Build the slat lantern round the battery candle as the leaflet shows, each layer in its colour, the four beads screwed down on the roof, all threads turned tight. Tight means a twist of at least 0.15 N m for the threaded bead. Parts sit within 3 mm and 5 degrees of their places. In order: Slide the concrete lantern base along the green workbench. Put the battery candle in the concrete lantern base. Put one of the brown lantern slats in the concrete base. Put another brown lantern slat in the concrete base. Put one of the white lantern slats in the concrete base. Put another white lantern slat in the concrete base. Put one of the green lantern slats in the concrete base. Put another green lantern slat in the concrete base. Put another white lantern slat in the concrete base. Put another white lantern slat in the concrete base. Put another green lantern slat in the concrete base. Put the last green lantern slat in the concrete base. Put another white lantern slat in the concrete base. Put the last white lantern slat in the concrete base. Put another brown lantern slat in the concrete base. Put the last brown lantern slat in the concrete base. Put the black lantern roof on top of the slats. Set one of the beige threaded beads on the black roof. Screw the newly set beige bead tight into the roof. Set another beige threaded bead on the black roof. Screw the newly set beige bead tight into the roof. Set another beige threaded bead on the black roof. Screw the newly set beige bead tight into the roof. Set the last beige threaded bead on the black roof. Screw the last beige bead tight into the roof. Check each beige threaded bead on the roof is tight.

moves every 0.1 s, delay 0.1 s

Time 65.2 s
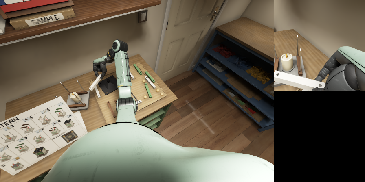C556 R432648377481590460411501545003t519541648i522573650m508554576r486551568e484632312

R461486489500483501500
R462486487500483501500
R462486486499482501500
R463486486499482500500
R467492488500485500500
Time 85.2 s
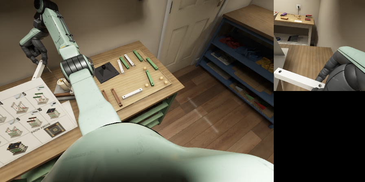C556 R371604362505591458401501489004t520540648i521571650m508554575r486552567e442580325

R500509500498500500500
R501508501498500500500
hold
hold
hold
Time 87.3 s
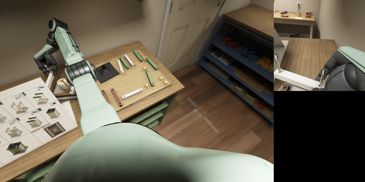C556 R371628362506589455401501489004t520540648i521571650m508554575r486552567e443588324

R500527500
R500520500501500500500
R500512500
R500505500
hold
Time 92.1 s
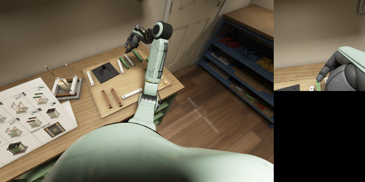C556 R487608397437578496492499600013t519534648i521579650m508552589r486548579e513629314

R548507493497518500500
R544508492497518499500
R538508490497518499500
R530509487497518499500
R523510485498518498500
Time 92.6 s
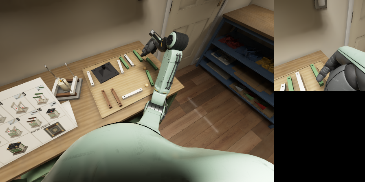C556 R511612393439578515528504596013t519534648i521579650m508552589r486548579e521635305

R518511483498518498500
R514511482498518498500
R510512481498518497500
R507512480498518497500
R504512480498517497500
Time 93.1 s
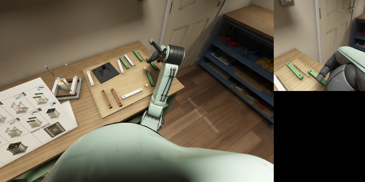C556 R521619382451580534563505578013t519534648i521579650m508552589r486548579e516646293

R502513479498517497500
R501513479498518497500
R501513479498518497500
R500513479499518497500
R500513479499518497500
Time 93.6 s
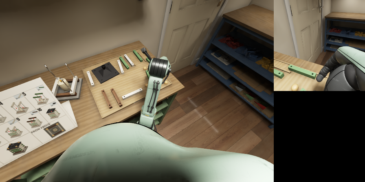C556 R524625372468583546584503554013t519534648i521579650m508552589r486548579e508652284

R500514479498518497500
R500518482498517498500
R500526486498513498500
R500525491499508498500
R500514496
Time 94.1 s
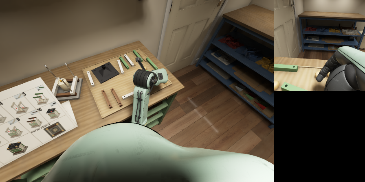C556 R525637362486585552597500526013t519534648i521579650m508552589r486548579e499659269

R499504499499501500500
R499501501
hold
R499504500
R499512501
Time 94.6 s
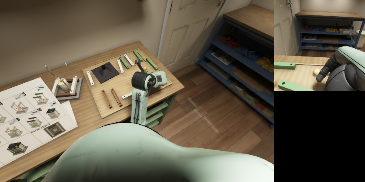C556 R525638362487585551597500525013t519534648i521579650m508552589r486548579e498659268

R499519502
R499521501
R499517500
R500508499
hold
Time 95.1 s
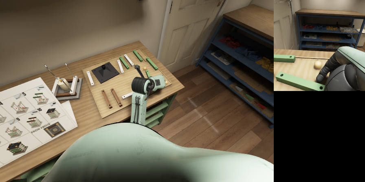C556 R525647362487585551597500525013t519534648i521579650m508552589r486548579e497661261

R500500500
hold
Rt500501501i500497500
Rt500503501i500495500
Rt500504500i500495500
Rt500506500i501495500
Rt500505500i501495500
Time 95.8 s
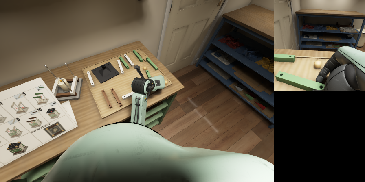C556 R525647362487585551597500525007t519537649i521574650m508552589r486548579e497661261

Rt500500499i500499500
Rt501505498i501494498m500500499
Rt501511496i502488496m500500496r500500497
Rt502517495i503484494r500500496
Ri502485495m500500496
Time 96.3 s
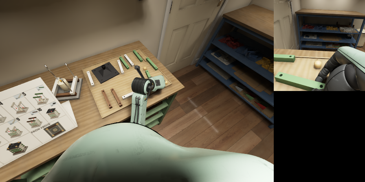C556 R525647362487585551597500525004t520539648i522571650m508552587r486548578e497661261

Rm500500496r500500497
Rm500500496r500500497
Rm500500496r500500497
Rm500500496r500501497
Rm500500496r500501497
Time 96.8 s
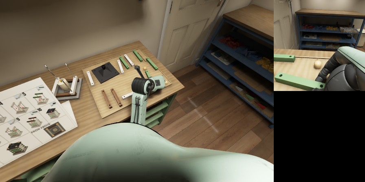C556 R525647362487585551597500525003t520540648i521571650m508553580r486548572e497661261

R500499500
R500496500m500501498r500501497e500496499
R500490500e500490499
R500484500e500484499
R500479500m500501499r500502499e500480500
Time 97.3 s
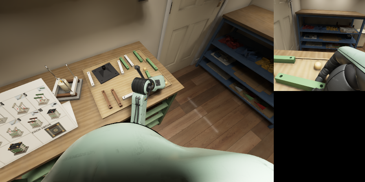C556 R525647362487585551597500525004t520540648i521571650m508554577r486550568e497660261

R500475500e500478502
R500473500e501478504
R500476500500499500500e500479502
R500479500e500480500
R500480500e500480499
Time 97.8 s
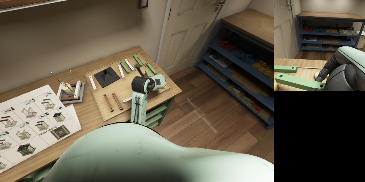C556 R525645362486585551597500526004t520540648i521571650m508555576r486552567e498659262

R500480500e500480499
R500480500e500480500
R500481500e500480499
R500480500e500480500
R500480500e500480500
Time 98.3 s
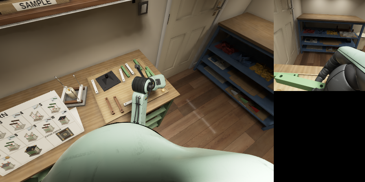C556 R525645362486585551597500526004t520540648i521571650m508555576r486552567e498660262

R500480500e500480499
R500480500e500480499
R500480500e500480499
R500480500e500480500
R500481499e500481498
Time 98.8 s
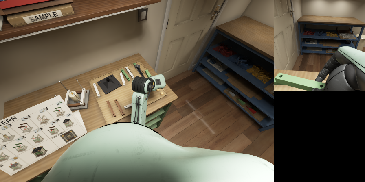C556 R525646362486585551597500526004t520540648i521571650m508555576r486552567e498660262

R500485500e499481495
R500492500e499487495
hold
hold
hold
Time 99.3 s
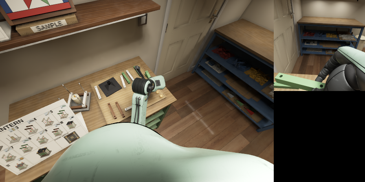C556 R525648362486585551597500526004t520540648i521571650m508555576r486552567e497661260

hold
hold
R484498497500495500500
R467498494500489500500
R457498492501486500500
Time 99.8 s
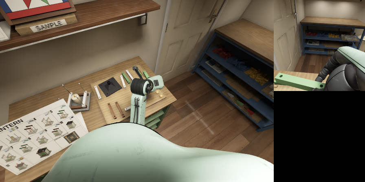C556 R520647361484585550595500531004t520540648i521571650m508555576r486552567e497661259

R453497491501485501500
R452497491500484501500
R452498492500483501500
R452498492500483501500
R451498491500483501500
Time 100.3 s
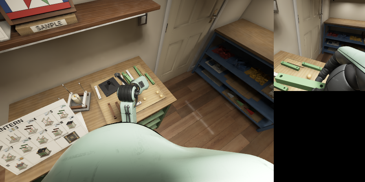C556 R490646356468585543580500560004t520540648i521571650m508555576r486552567e494662251

R451498491500483501500
R451498492500483501500
R452498493500483501500
R451497493500483502500
R451497492500483502500
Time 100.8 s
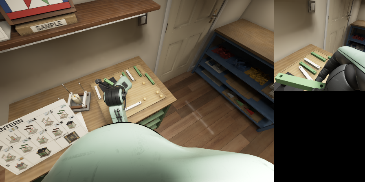C556 R466645351458585533560500580004t520540648i521571650m508555576r486552567e492662250

R451498492500483501500
R451498492500484501500
R451497493500484501500
R451497493500483502500
R451498493500483502500
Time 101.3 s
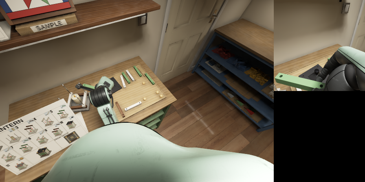C556 R438644346449584518533500594004t520540648i521571650m508555576r486552567e488662254

R450497493500483501500
R450497493500483501500
R450498493500484502500
R453499493500485502500
R463505494500487501500
